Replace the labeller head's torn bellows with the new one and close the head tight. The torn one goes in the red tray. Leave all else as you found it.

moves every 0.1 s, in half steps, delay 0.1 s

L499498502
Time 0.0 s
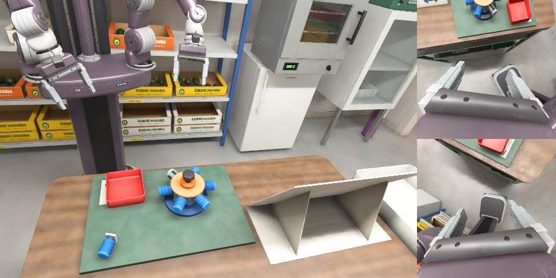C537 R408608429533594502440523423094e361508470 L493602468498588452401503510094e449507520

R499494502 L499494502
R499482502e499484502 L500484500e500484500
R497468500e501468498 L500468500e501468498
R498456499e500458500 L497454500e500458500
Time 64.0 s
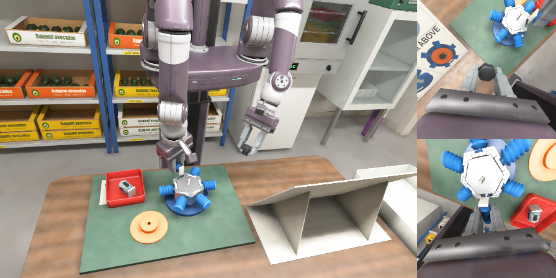C537 R491639393506598518431517429021e483516399 L544625404471590466423500564036e558514458

hold
hold
R500500503
R499500502
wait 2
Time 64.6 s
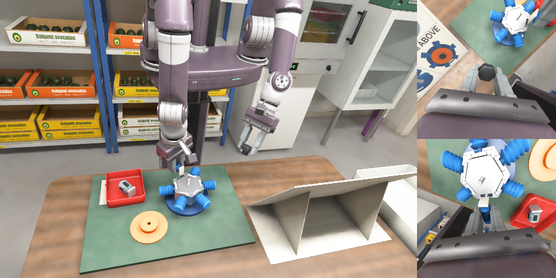C537 R491639393506598518431517429021e483516399 L544625404471590466423500564036e558514458

hold
R500500503500502500500
R499506504
R499510504
R500510503
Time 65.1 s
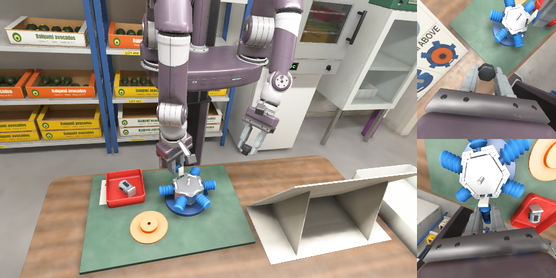C537 R490641393506598518431517430021e483518399 L544625404471590466423500564036e558514458

R500508503
R500510503
R500510503
R500510503
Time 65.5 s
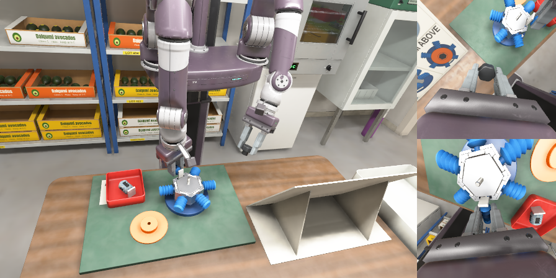C537 R491643393506598518431517430021e483520398 L544625404471590466423500564036e558514458

hold
R499504502
hold
hold
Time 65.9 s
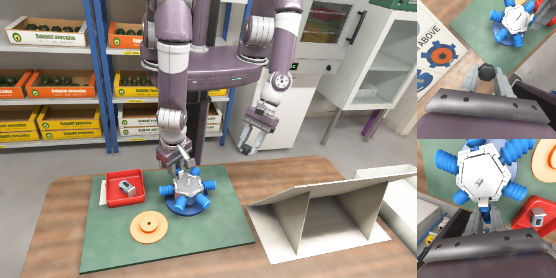C537 R491644393506598518431517430021e483520397 L544625404471589466423500564036e558514458

hold
R500504503
R500508503
R500510503502502501500
R500512503
R499514502500500503500
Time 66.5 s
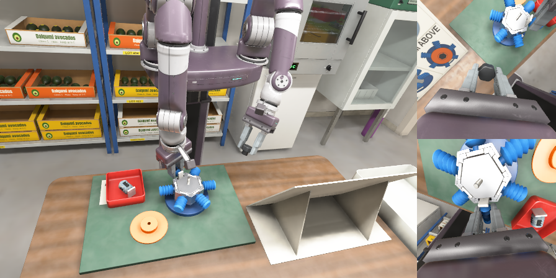C537 R491645393506598519430518431021e483522397 L544625404471590466423500564036e558514458

R499514502
R500514503
R500514503
R499514502
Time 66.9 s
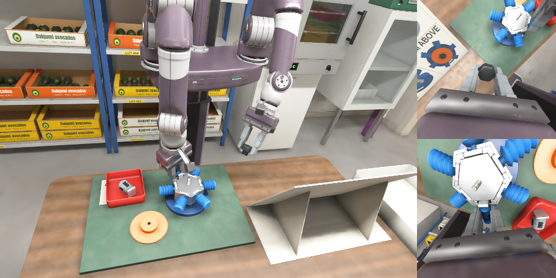C537 R491647393505598519430517430021e484524396 L544625404471589466423500564036e558514458

R499514502
R499514502
R499514502
R499514502
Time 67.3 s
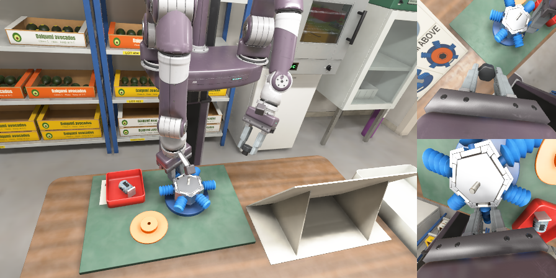C537 R491649393505598519430517430021e484526395 L544625404471589466423500564036e558514458

R499514502
R500514503
R500516503
R499498502500500500500
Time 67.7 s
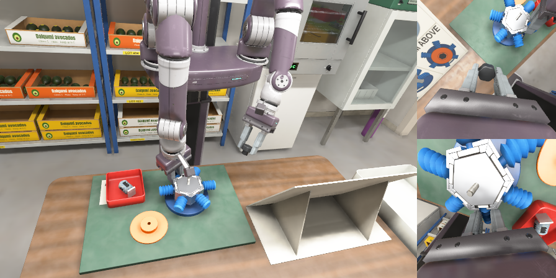C537 R491651393506598519430517430021e484527395 L544624405471589466423500564036e558514458

hold
hold
hold
hold
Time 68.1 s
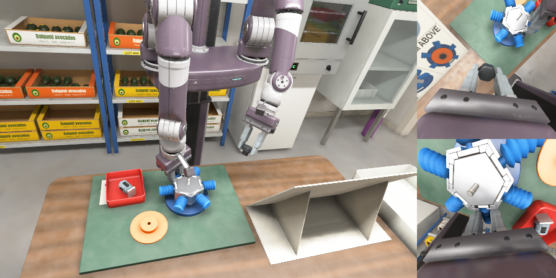C537 R491651393506598519430518430021e484527395 L544625404471590466423500564036e558514458

hold
R500498503500500500523
hold
hold
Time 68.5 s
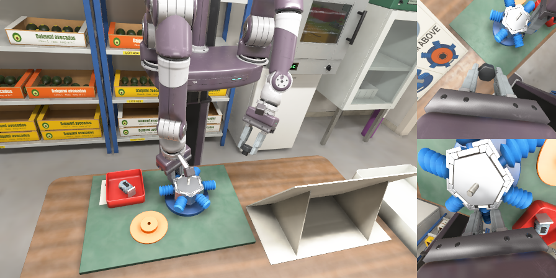C537 R491651393506598519430518430041e484527395 L544625404471590466423500564036e558514458

hold
R500496503
R499478502
R500458500
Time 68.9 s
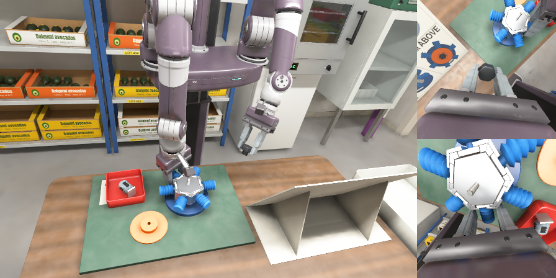C537 R490649393506598519431518430044e484525395 L544625404471590466423500564036e558514458

R499440494498502499500
R496434482494502495522
R487456452486502489500
R475486421476502482500
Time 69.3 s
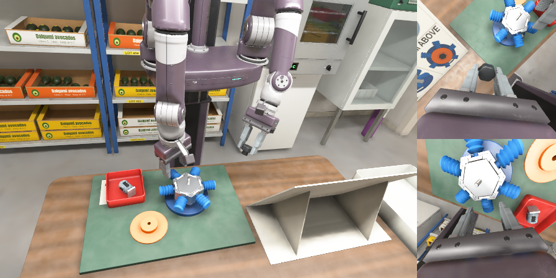C537 R489637388510599513430517430066e480515400 L544624404471589466423500564036e558514458

R469500403467504480500
R467502399463504482500
R467502399462506484500
R470502401463506486500
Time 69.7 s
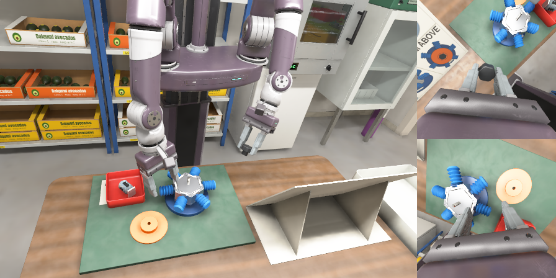C537 R483638367524596489430510429066e468520402 L544625404471590466423500564036e558514458

R473516417467504490500
R479532436472504494500
R488540463482502497500
R495536486
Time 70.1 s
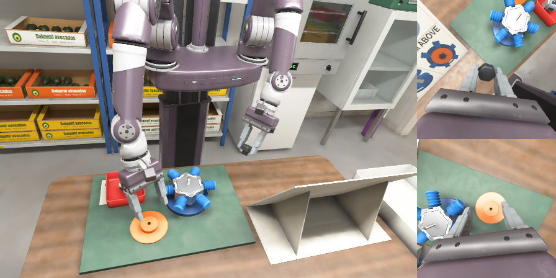C537 R478644352529591471429501430066e464532403 L544625404471590466423500564036e558514458

R500522497
hold
hold
hold
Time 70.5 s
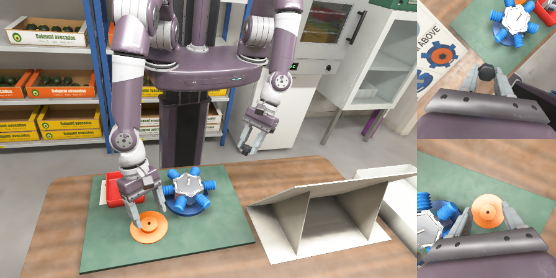C537 R478647351529591470429500430066e464535403 L544625404471590466423500564036e558514458

R500498503
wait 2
R502514504
R502532504
R502540504
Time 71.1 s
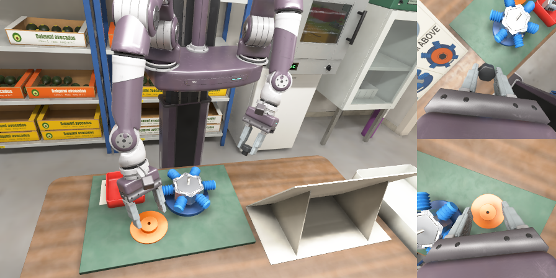C537 R478649352529591470429500430066e464538402 L544625404471590466423500564036e558514458

R500538503
R500530503
R500522503
R500510503
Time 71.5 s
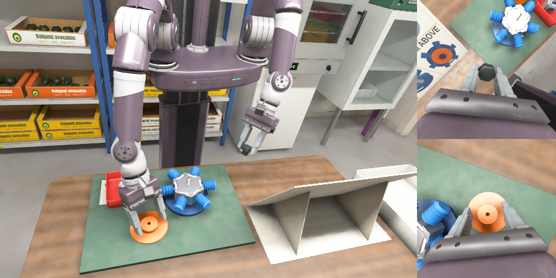C537 R478657351529591471429500430066e464544402 L544625404471590466423500564036e558514458

hold
hold
R500498503498500499460
R500498503498500499460
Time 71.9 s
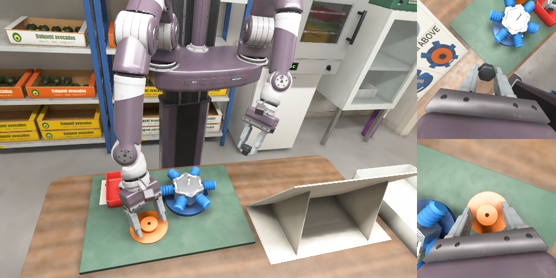C537 R478658352530591470429500430062e463545402 L544625404471590466423500564036e558514458

R500498503500500500460
R502496501500500500490
R502498501500500500490
R500498503500500500490
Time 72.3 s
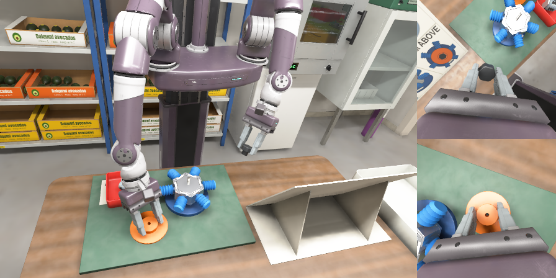C537 R478658352530591470429500430047e463545402 L544625404471590466423500564036e558514458

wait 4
R500476503
R502452501
R502426501
R502408501
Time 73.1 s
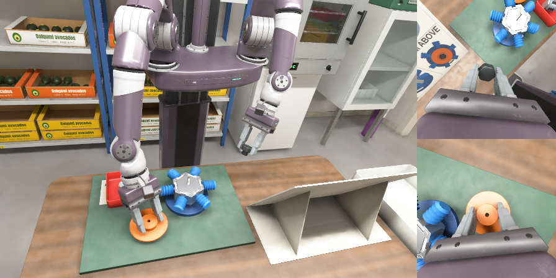C537 R478652352530591470429500430047e464537403 L544625404471590466423500564036e558514458

R503396502500500500500
R508398509
R528416529
R548438552
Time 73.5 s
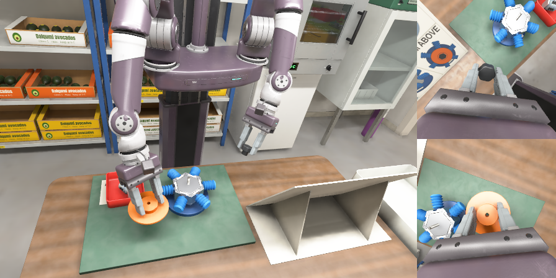C537 R479631353529591469428499430047e465519409 L544625404471590466423500564036e558514458

R563466569
R569486578
R570498579
R567500577
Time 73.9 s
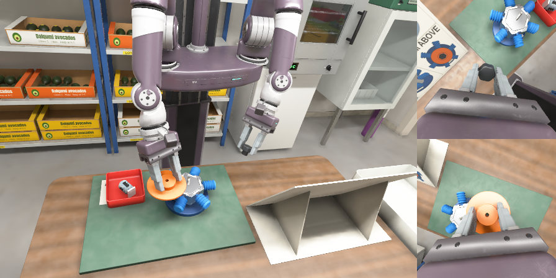C537 R492625367529591469428499430047e473514421 L544625404471590466423500564036e558514458

R555508563
R539516548
R524526528
R512528514500500500500
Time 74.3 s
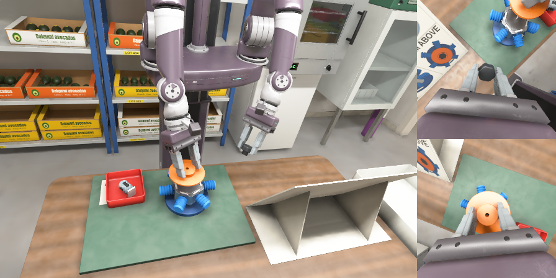C537 R503628379530591470429500430047e477517429 L544625404471590466423500564036e558514458

R502518507e502516497
Re501504496
hold
R500498503
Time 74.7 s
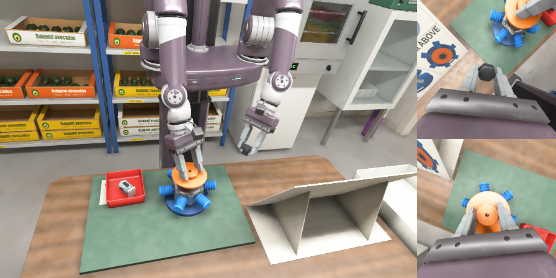C537 R504632380530591470429500430047e477519429 L544625404471590466423500564036e558514458

hold
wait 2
R500500503
R499504504
R499508504
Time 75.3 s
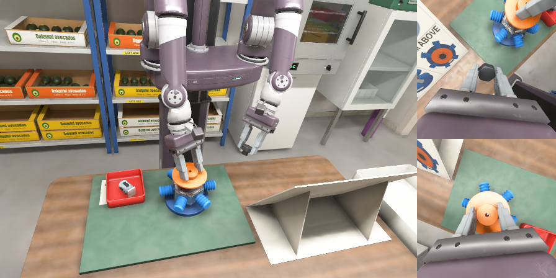C537 R504632380529591470429500430047e477519429 L544625404471590466423500564036e558514458

R499508504e499508494
R499510504e502508491
R499510502
R499510502
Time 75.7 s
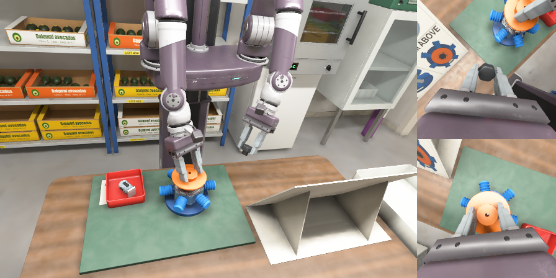C537 R504635380529591470429500430047e478521428 L544625404471590466423500564036e558514458

R500508503
R500508503
R500508503e502508491
R500510503e502508491
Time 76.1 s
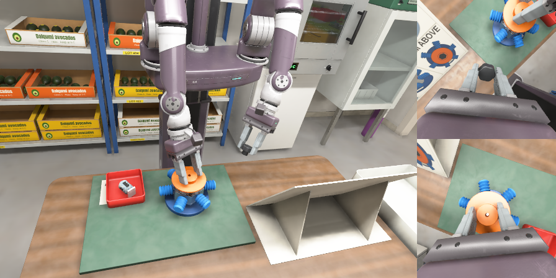C537 R504637380529591470429500430047e478523427 L544625404471590466423500564036e558514458

R500510503e500510493
R500510503e500508493
R498508503
R499508502
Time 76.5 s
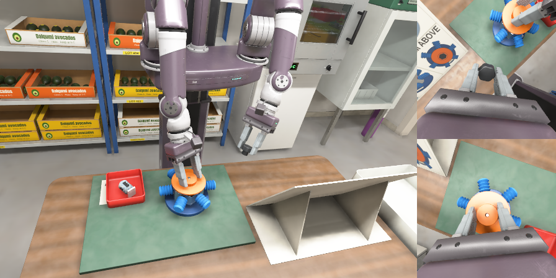C537 R504640380529591470429500430047e478525426 L544625404471590466423500564036e558514458

R500508503
R500506503
R500502503
hold
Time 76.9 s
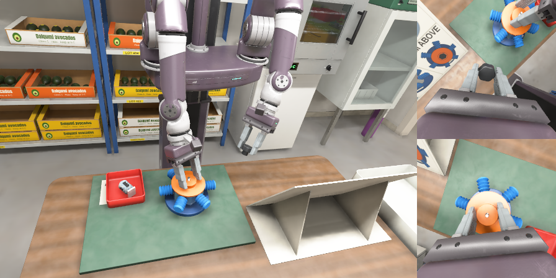C537 R504641380529591470429500430047e478527425 L544625404471590466423500564036e558514458

hold
hold
R499498502500500500513
hold
hold
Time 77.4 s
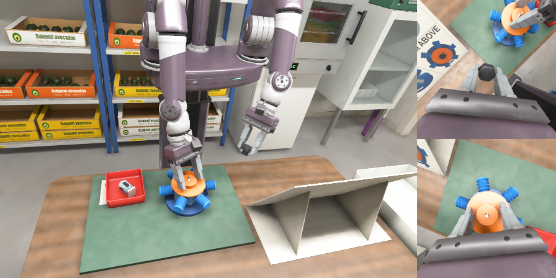C537 R503641380529591470429500430060e478527425 L544625404471590466423500564036e558514458

R500498503
R499486504
R499464504
R484444511502508497500
R462432524506518495500
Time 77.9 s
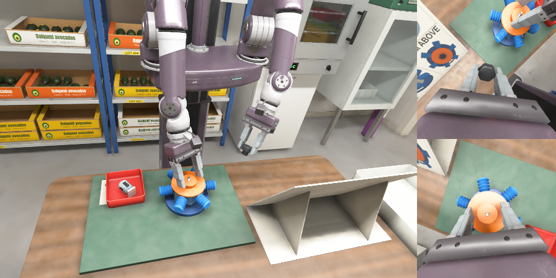C537 R503636380530591469428500430060e477520427 L544625404471590466423500564036e558514458

R436438531506524495500
R412454533504526498500
R398468531503528500500 L490498497503500500500
R394472530502528501500 L475498491508500499500
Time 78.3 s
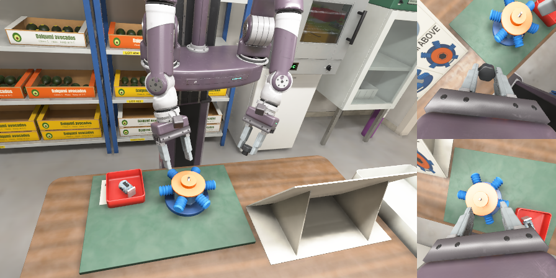C537 R488625386527591467417505444060e469509433 L544625404471590466423500564036e557513457

R392474528500530503500 L453500479515500497500
R392472528499530504500 L432498468522502494500
R395474528499528504500 L419498461524500491500
R399474526499528504500 L412498457521500489500
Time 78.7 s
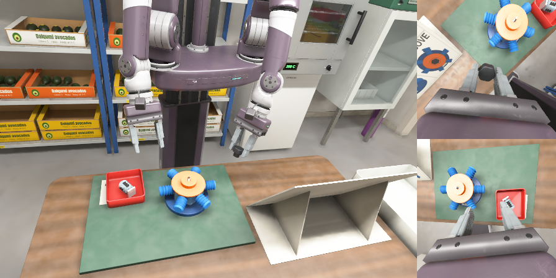C537 R465619392519591462407503463060e460502438 L533625400474594479424493565036e548510442

R416478524499524504500 L408496455518500486500
R439484521499518504500 L410494456516498482500
R463490515499510504500 L418496460513496480500
L424498462511496479500
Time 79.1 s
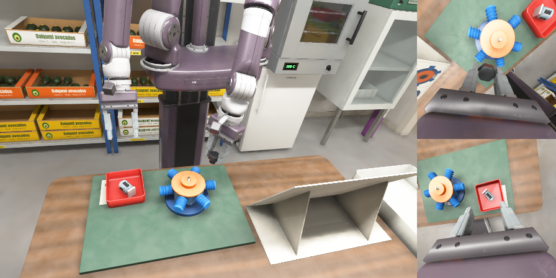C537 R449615396511590459403501477060e456499442 L514625390487599494423494563036e532516435

R498498503502502501500 L437506467508498483500
L457518477504498488500
L476528489502498494500
L490532497500500497500
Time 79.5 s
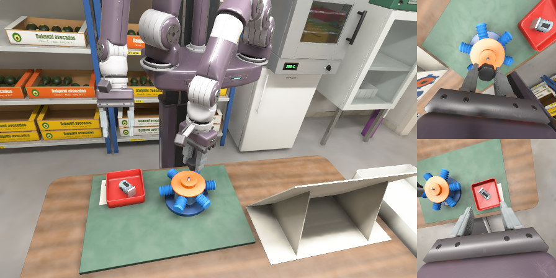C537 R448615396510591459402501478060e456499441 L502628384499600500421499562036e524528432

L497526500
hold
hold
hold
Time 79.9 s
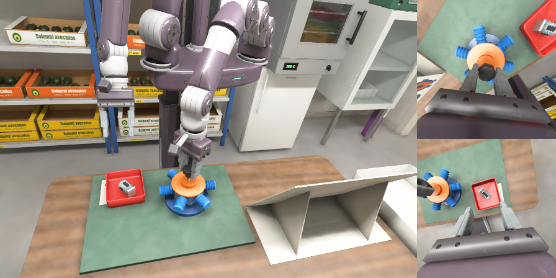C537 R448615396510591459402500478060e456499441 L501632383500600500421500562036e523530431

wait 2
L503500502
L503504502
L503506502
L503508502
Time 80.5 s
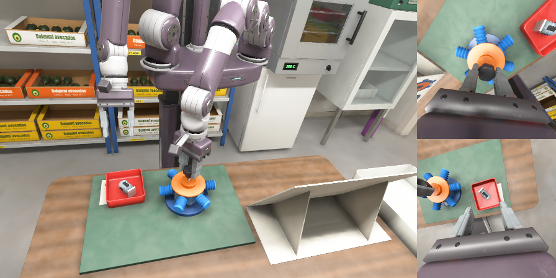C537 R448615396510591459402500478060e456499441 L502633383500600500421500562036e523531431

L503508502
L500508503
L500508503
L500508503
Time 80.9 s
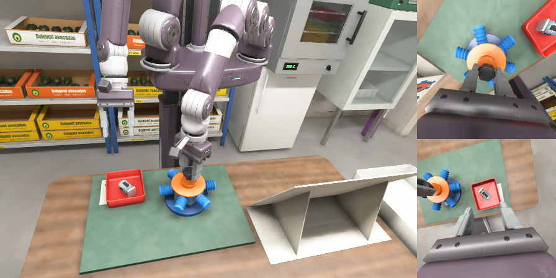C537 R448615396510591459402500478060e456499441 L502635383500600500421500562036e523533431

L502506501
hold
hold
hold
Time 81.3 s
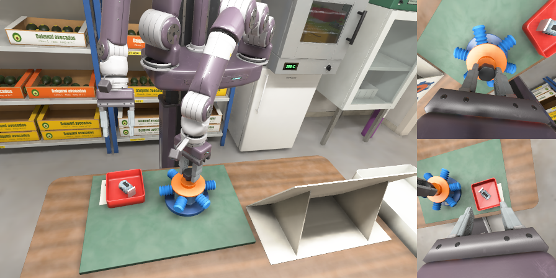C537 R448615397510591459402500478060e456499441 L502636383500600500421500562036e523533430

L500502503500546500500
L500502503500592500500
L500502503500610500500
L500502503498612499500
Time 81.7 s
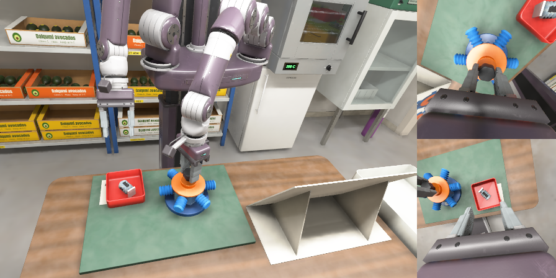C537 R448615396510591459402500478060e456499441 L502636383500600500454500589036e523533430

L500502503498614499500
L500502503498614499500
L499502504498614499500
L501502506498612499500
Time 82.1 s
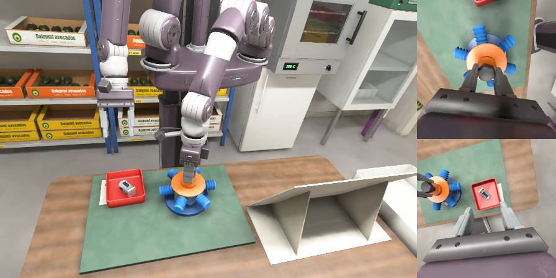C537 R448615396510591459402500478060e456499441 L502636383500600500534500594036e523534430

L501502506500614500500
L501502506500614500500
L501502506500614500500
L501502506500612500500
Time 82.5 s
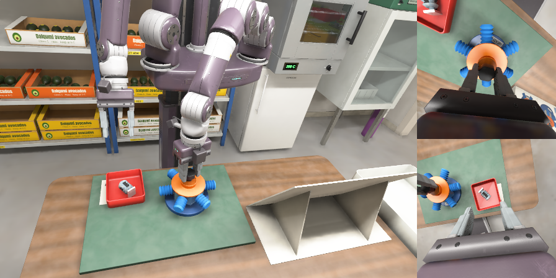C537 R448615396510591459402500478060e456499441 L502636383500600500592500539036e523534430

L502502507500612500500
L502502507500614500500
L502502507500614500500
L502502507498614499500
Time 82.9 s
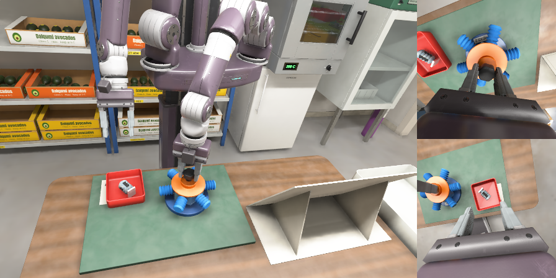C537 R448615396510591459402501478060e456499441 L501636383500600500591500459036e523534430

L504502505498614499500
L504502505500614497500
L504502505500614497500
L504502505500612497500
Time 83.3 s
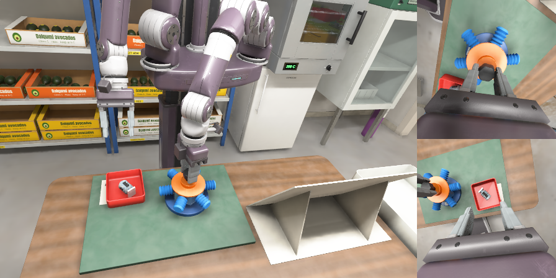C537 R448615396510591459402500478060e456499441 L501636383499600500531501405036e523534430

L505502504498614499500
L505502504498614499500
L505502504497614498500
L505502504496614499500
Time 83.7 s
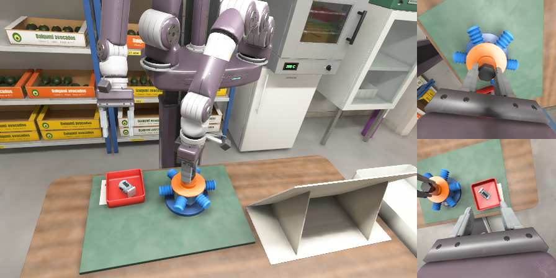C537 R448615396510591459402501478060e456499441 L501636383500600501451501413036e523534431

L505502504497612500500
L503502502500612500500
L503502502500614500500
L503502502499608502500
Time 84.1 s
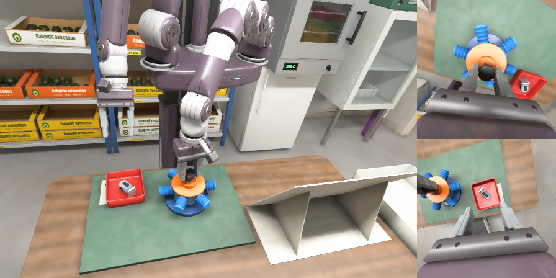C537 R448615396510591459402500478060e456499441 L501636383500600501403500476036e523534431

L503502502499568502500
L502502501500526500500
hold
hold
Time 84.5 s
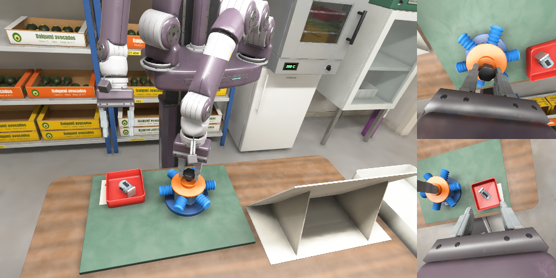C537 R448615396510591459402500478060e456499441 L502636383500600500401500517036e523534431

L502498501
hold
hold
hold
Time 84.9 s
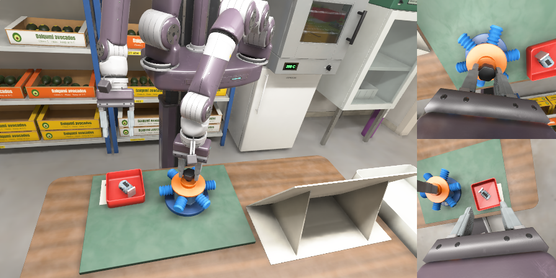C537 R448615396510591459402501478060e456499441 L502636383500600501401500517036e523534431

L502498501500500500518
hold
hold
hold
L500498503500496500500
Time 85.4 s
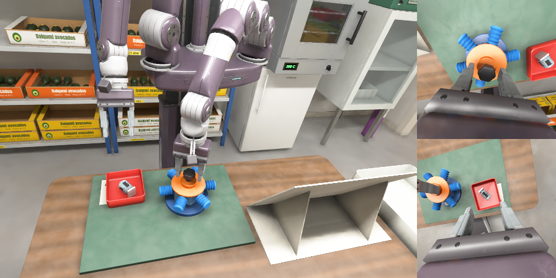C537 R448615396510591459402500478060e456499441 L502636383500600501401500517054e523534431

L500500503499460502500
L502502504499414502500
L502502504500386500500
L502500504500378500500
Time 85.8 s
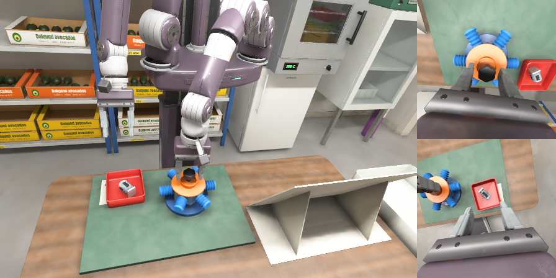C537 R448615396510591459402500478060e456499441 L502637383500600500406500465054e523534431

L500498503500378500500
L500498503500378500500
L500498503502378501500
L502498501502378501500
